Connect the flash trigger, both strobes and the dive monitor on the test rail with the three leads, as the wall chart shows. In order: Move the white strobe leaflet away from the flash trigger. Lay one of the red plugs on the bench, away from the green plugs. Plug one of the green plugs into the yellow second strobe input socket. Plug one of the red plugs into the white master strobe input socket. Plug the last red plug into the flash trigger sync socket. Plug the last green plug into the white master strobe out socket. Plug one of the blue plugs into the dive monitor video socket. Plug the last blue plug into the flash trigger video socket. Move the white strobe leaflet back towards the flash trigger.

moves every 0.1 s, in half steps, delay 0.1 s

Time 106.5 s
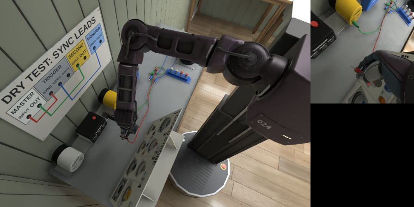C560 R471681314474582450535557575007t512529604i519549605m504549605r491536547l482535543e490584361

B525504500
Ri498488495 B517502500
B509501500
hold
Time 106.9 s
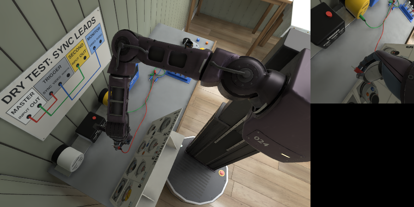C560 R466681303474582450535557575007t511529604i519549605m504549605r491536547l482535543e485584351

hold
hold
hold
hold
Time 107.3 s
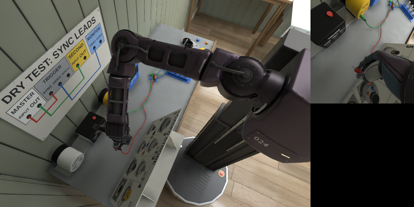C560 R466681303473582449535557574007t511529604i519549605m504549605r491536547l482535543e484584350

hold
hold
hold
R507530504
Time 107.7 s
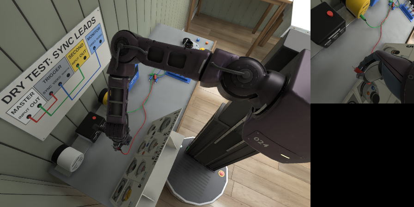C560 R466681303474582449535557574007t511529604i519549605m504549605r491536547l482535543e484584350

R511560509
R508568511
R500560509
R493546508
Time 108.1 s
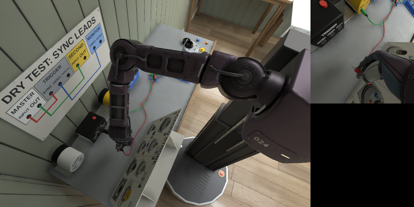C560 R467691305474582449535557574007t511529604i519549605m504549605r491536547l482535543e483589346

R490532506
R493522505
R496512503
hold
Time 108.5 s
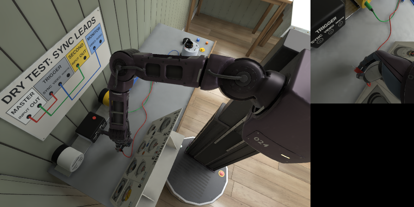C560 R465699306474582449535557574007t511529604i519549605m504549605r491536547l482535543e483594342

hold
hold
hold
R501500498
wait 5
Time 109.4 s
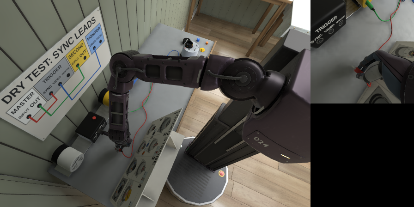C560 R465700306474582449535557574007t511529604i519549605m504549605r491536547l482535543e483594341

R502498501
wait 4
R502480488497500501500
R503460474494500503500
R502440462490500506500
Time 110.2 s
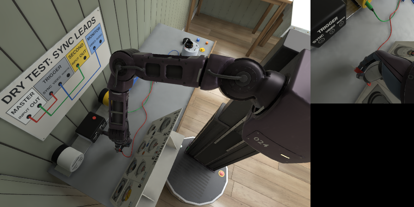C560 R465697305473581448534558574007t511529604i519549605m504549605r491536547l482535543e483593342

R501426453488500505500
R501420448488500505500
R501422448487500507500
R501434457488500505500
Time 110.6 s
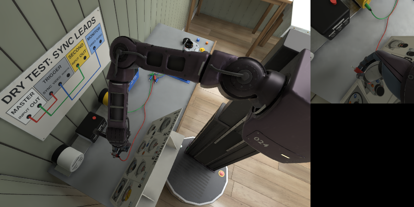C560 R465682295470576442532566569007t511529604i519549605m504549605r491536547l482535543e483587347

R500448466491500504500
R502464476
R502480485496500503500
R502490492
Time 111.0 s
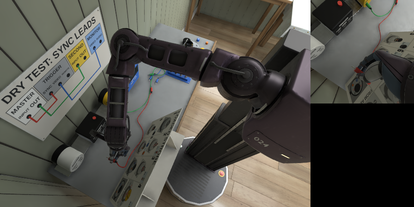C560 R464671288468571438530570565007t511529604i519549605m504549605r491536547l482535543e484584350

hold
hold
hold
B504501500
R501500498 B516503500
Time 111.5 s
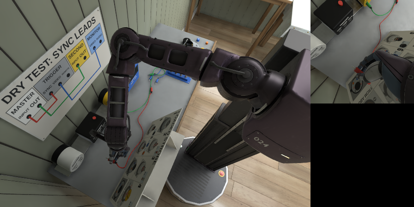C560 R464671288467570437530571564007t511529604i519549605m504549605r491536547l482535543e484583349

B531505500
B544507500
B549509500
B545508500
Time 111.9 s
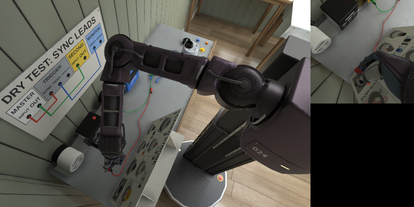C560 R460671277467570437530571564007t511529604i519549605m504549605r491536547l482535543e479584339

B533506500
B517503500
hold
hold
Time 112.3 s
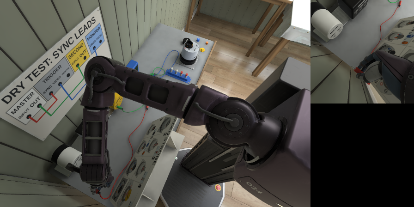C560 R452671261468571437530570564007t511529604i519549605m504549605r491536547l482535543e473583325

hold
hold
hold
hold
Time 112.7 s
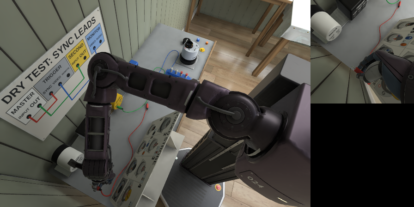C560 R453671264467570437530571564007t511529604i519549605m504549605r491536547l482535543e473583325

hold
hold
R501484498
R500468496
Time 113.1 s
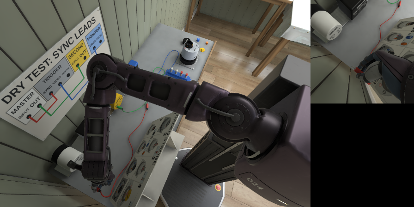C560 R453671263467570437530571564007t511529604i519549605m504549605r491536547l482535543e473583325

R499454493
R498448495
R497470501
R499504511
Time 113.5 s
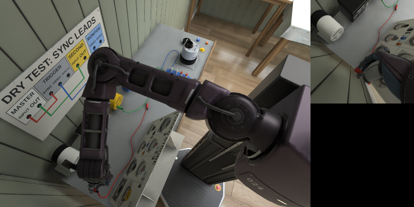C560 R452662262467570437530571564007t511529604i519549605m504549605r491536547l482535543e474581328

R501542519
R503566527
R504576530
R502576529
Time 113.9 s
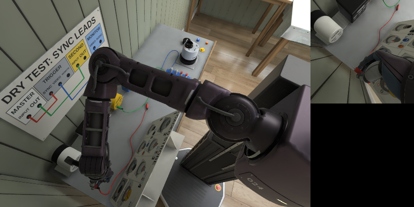C560 R452671267468570437530571564007t511529604i519549605m504549605r491536547l482535543e474583327

R503576524
R501576519
R499576511
R492570502
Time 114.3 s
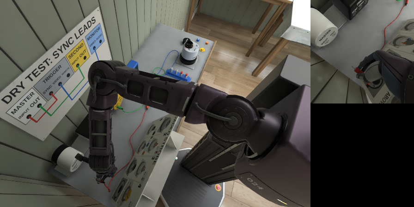C560 R452686271468570437530571564007t511529604i519549605m504549605r491536547l482535543e473588323

R488554500
R487538499
R489522499
R495512502
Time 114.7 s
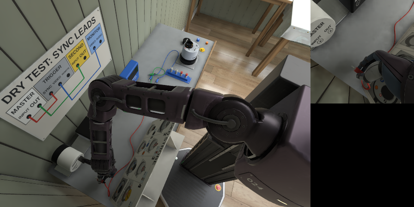C560 R449698272468570437530571564007t511529604i519549605m504549605r491536547l482535543e472596317

R500504500
R500500500
Re497496494
hold
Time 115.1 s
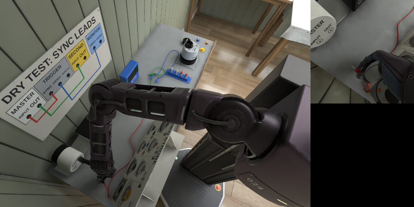C560 R448700272467570437530571564007t511529604i519549605m504549605r491536547l482535543e472596315

hold
hold
R487500507
R469500515500502500500
